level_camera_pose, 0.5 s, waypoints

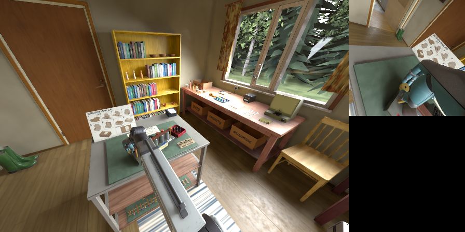R -315 628 579, 0 100 0, -86 0 51, 17, tips 15 31 121, 23 61 122, 6 64 123, -8 29 65, -17 31 56. Base. Camera 797, 0 51 86, 100 0 0
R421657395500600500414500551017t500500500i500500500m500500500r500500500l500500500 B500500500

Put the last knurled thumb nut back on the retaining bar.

R427649404500600500415500552002t501516494i499493498m500491496r500500499l501500501 B500501500
